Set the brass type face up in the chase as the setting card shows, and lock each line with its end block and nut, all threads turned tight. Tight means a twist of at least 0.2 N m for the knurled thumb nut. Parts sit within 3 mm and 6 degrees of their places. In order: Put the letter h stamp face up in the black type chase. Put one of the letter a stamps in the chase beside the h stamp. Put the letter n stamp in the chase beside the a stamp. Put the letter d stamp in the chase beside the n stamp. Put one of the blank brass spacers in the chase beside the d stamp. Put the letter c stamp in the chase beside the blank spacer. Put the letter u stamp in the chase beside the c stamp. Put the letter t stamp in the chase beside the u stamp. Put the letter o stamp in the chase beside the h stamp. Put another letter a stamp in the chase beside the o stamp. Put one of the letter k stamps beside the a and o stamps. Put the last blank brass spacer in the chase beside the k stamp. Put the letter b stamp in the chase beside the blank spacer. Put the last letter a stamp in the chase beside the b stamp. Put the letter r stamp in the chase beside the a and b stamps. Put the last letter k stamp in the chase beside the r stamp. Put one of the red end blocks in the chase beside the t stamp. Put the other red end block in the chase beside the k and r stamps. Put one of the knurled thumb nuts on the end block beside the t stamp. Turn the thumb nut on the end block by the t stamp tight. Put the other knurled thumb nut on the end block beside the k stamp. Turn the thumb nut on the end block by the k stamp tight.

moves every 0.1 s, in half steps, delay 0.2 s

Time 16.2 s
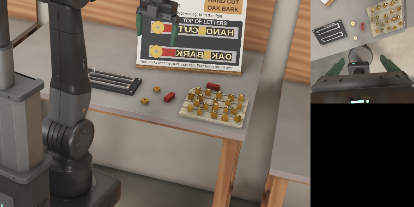C531 R513667630500600500588500453110e455603559

hold
R507504500
R520512501500498500500
R540526503500494500500
R559538503500490500500
R576548504500488500500
R587552502500488500500
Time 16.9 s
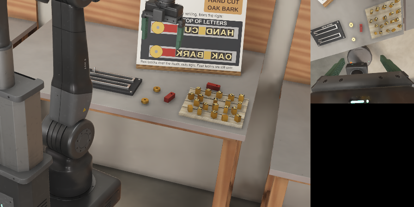C531 R519671631500600500589500455110e457603562

R591554501500488500500
R593556497501486497500
R592556496501486497500
R593554493499488498500
R589552491500488500500
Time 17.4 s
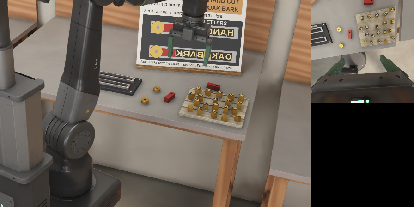C531 R543685631500600500594500467110e470606575

R583550489502488499500
R566540491501490497500
R545526493499494498500
R523512495
R508504497
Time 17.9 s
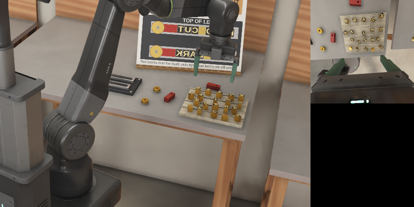C531 R565698629500600500597500476110e487612585

hold
hold
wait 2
R494496499
hold
R496496498
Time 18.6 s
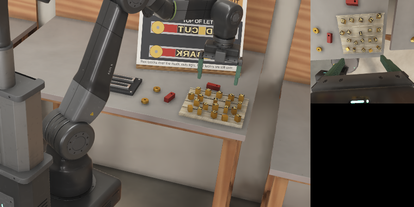C531 R567700629500600500597500477110e489613586

hold
hold
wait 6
R501514509502484499460
R503536519502468499460
R509570537500446500460
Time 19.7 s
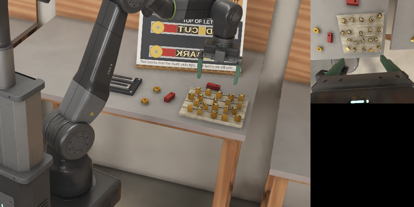C531 R567699629500600500597500478110e489613586

R513594546500432500460
R513588542500438500460
R507564526500458500460
R501536513502478499465
R498520504
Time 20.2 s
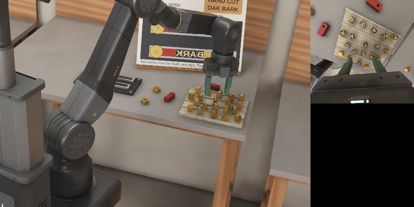C531 R570719639499600500596501527049e497620595

R497508499
R499504498
hold
hold
hold
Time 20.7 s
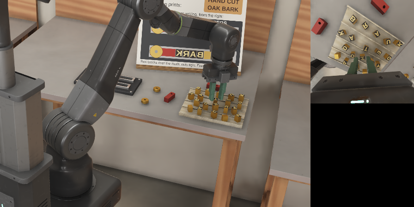C531 R570724640500600500595500532025e499622598

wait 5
R497512499
R497524499500498500500
R497522499
R499512498
R499510498
R497514499
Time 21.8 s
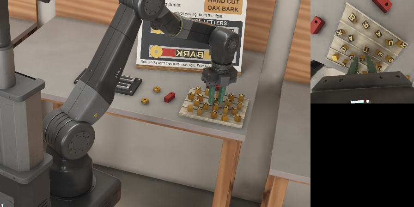C531 R570727640500600500594500533025e500623599

R497512499
R497506499499500498488
hold
R497498499500500500500
hold
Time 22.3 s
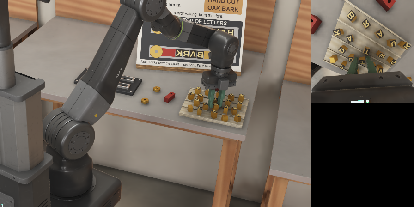C531 R570730640500600500594500533025e501624600

hold
hold
R499496498
R499488498500500500493
R497476499500500500504
R497462499
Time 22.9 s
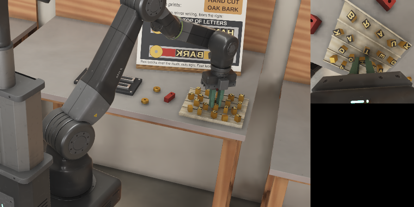C531 R570730640500600500594500533017e501624600

R496456500
R484462508500494500500
R464472518500486500500
R437480531500474500500
R412482544500466500500
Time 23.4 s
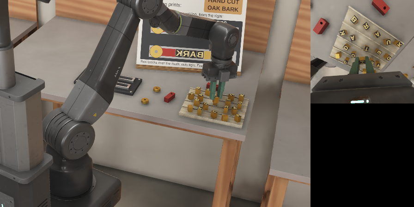C531 R569722640500600500594500535017e498621598

R394482553500462500500
R387484558500462500500
R384488560500462500500
R384490560501462502500
R384492560501462502500
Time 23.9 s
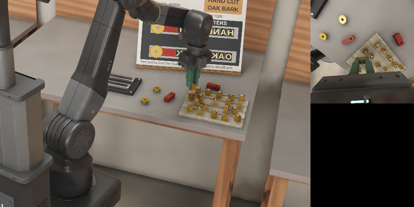C531 R546717652500600500580500561017e484616598

R385496557501462502500
R383498558500462500500
R386500559500464500500
R394502556501464502500
R405506549501464502500
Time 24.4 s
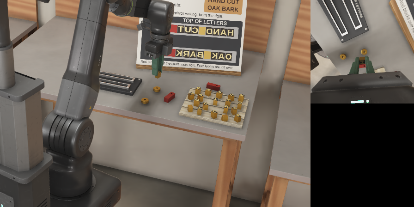C531 R515716668500600499553500585017e470613600

R428510536501470502500
R453514523501480502500
R478512510
R494508502
R501506497502500499500
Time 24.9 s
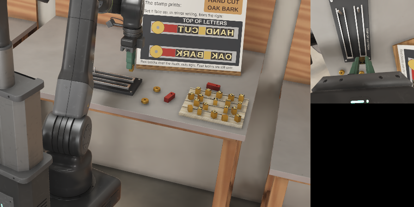C531 R493719680500600499528500596017e462615605

hold
R501500497
hold
hold
hold
hold
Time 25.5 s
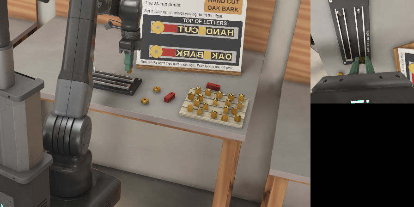C531 R492721680500600500527500596017e462615606

R502498496
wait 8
R500508500
R501516502
R500520500
R499518498
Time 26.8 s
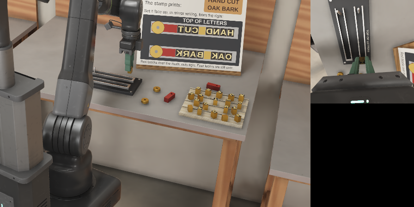C531 R492721680500600500527500596017e462615606

R499518498
R501518497
R501516497
R502514499
R503510498
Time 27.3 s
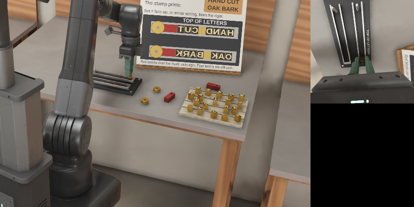C531 R492727681500600500527500596017e463617609

R505506497
hold
R501500497
hold
hold
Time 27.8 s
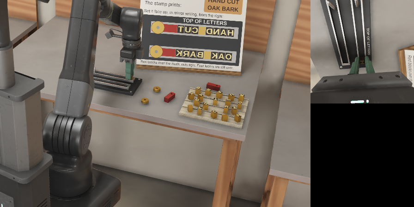C531 R493729681500600500527500596017e463617610

R499500498500500500510
R499500498500500500507
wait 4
R501494497
R501486497
R501478497
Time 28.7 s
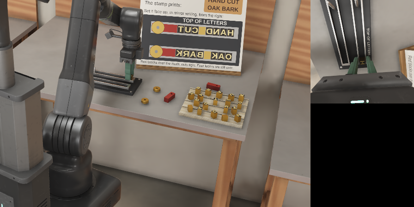C531 R493730681500600500527500596024e463618610

R499474498
R510474496500508500500
R526478493500520500500
R551484487500538500500
R580486480500560500500
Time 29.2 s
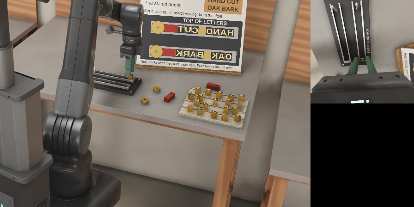C531 R494725680500600500529500596024e463616608

R603488475500576500500
R615492469500580500500
R620494468500578500500
R623494469500578500500
R623496469500578500500
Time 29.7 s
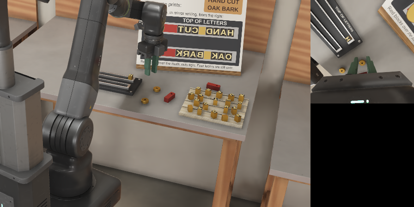C531 R516721676500600500575500566024e473617607

R623498469499578498500
R623500469499580498500
R623502469499580498500
R618504469502578499500
R609506473502578499500
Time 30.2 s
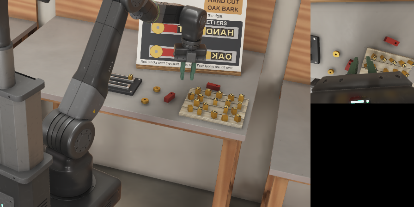C531 R549721668499600500600501499024e489623609

R588508477499568498500
R561512485499550498500
R534512490502530499500
R512512497502512499500
R502508499
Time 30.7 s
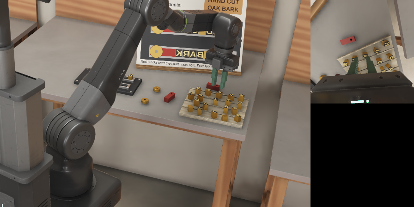C531 R575723662500600500580500440024e504632611

R497506499
hold
hold
hold
hold
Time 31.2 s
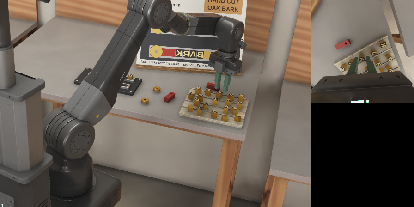C531 R577726661500600500576500436024e506634611

hold
R496498500
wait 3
R497508499500496500500
R497516499500492500500
R497520499
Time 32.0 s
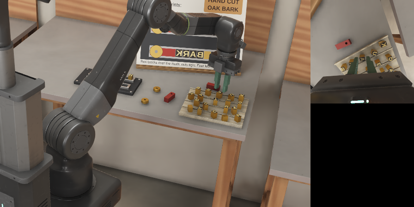C531 R577726662500600500577500436024e506633611

R497516499
R497510499
R498504501500498500488
hold
hold
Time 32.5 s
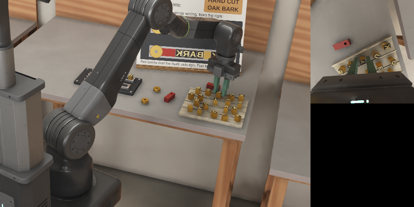C531 R576730662500600500579500438024e507635612

hold
R499498498
hold
R499496498
R497486499499500498493
R497474499499500498504
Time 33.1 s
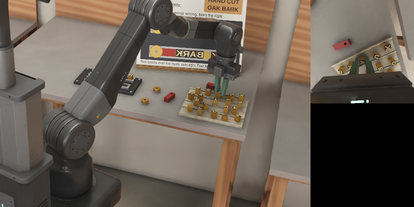C531 R576730662500600500579500439017e507635612

R497462499
R494458499
R481464503500488500500
R459474507500472500500
R429480515500450500500
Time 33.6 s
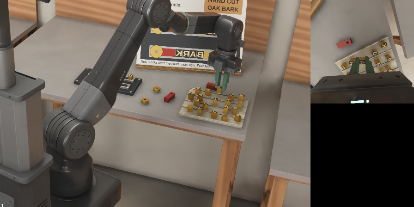C531 R576724662500600500579500439017e505633611

R402482522500432500500
R382484528500424500500
R374486529500422500500
R369490529499422503500
R369492529499424503500
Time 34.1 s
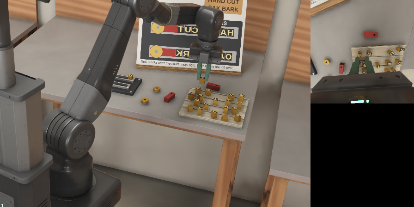C531 R556719666501600500599499483017e492624609

R372494530500424500500
R371496528500422500500
R371500528501422502500
R372504530501424502500
R380504527501424502500
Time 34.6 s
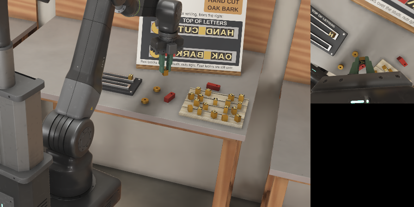C531 R522717674501600500585500552017e474617606

R392508524500426500500
R421512517500442500500
R447514510501462502500
R476516503501480502500
R493514500
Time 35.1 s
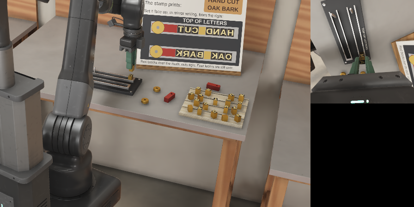C531 R492719681501600500535500594017e462615606

R499510498
R501504497
hold
hold
hold
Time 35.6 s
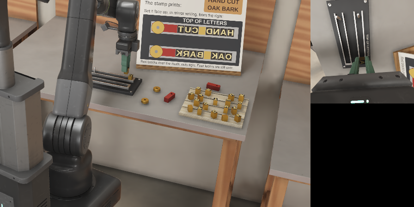C531 R489723682500600500526500596017e461616607

hold
hold
R502500496
hold
R501498497
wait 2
R499508498
R499516498
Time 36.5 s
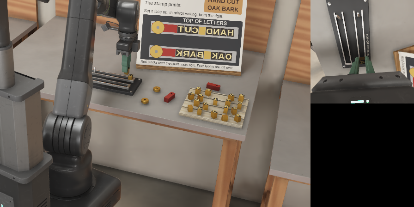C531 R489723682500600500527500596017e461616607

R499518498
R501516497
R501516497
R501514497
R501510497
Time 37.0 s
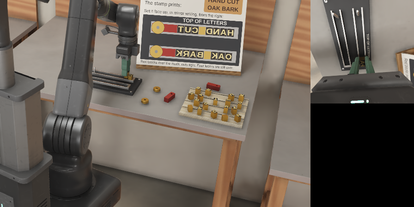C531 R489727682500600500527500596017e462617609

R502506496
R503502498
hold
hold
hold
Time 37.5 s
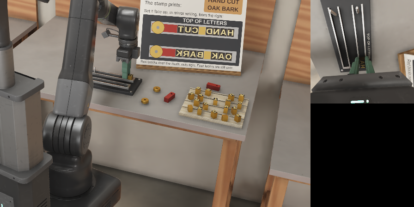C531 R490729682500600500527500596017e462617611

R501500497500500500510
R501500497500500500507
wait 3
R499498498
R499492498
R499486498
R501478497
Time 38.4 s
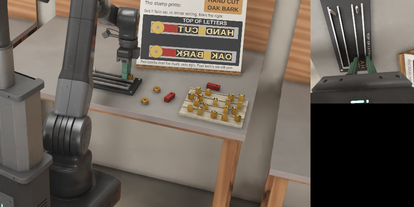C531 R490730681500600500527500596024e462618611

R501474497
R507474493500506500500
R522480486500518500500
R545486471500536500500
R571490455500554500500
